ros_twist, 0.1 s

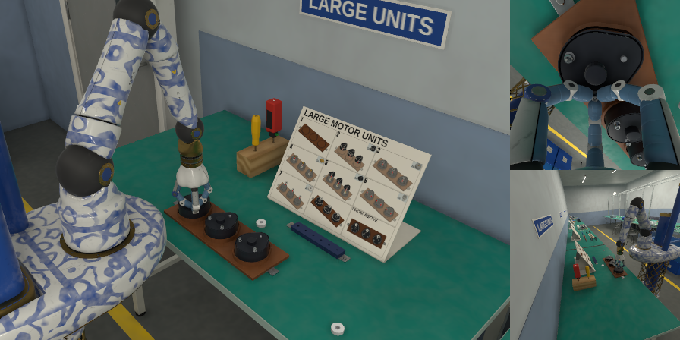R 386 90 47, -1 0 -100, 50 -87 -1, 7, tips 0 -12 132, 10 6 132, -10 6 132. Base. Camera -292 -869 871, 59 62 -51, 73 -69 1

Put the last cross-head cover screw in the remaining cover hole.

twist: {linear: {x: 0.000, y: 0.000, z: 0.000}, angular: {x: 0.00, y: 0.00, z: 0.00}}
gripper: {position: 0.012}
thumb: {thumb_x: 0.000, thumb_y: -0.028, thumb_z: 0.007}
index: {index_x: 0.020, index_y: 0.020, index_z: 0.010}
middle: {middle_x: -0.020, middle_y: 0.020, middle_z: 0.010}
cmd_vel: {linear: {x: 0.000, y: 0.000}, angular: {z: 0.00}}
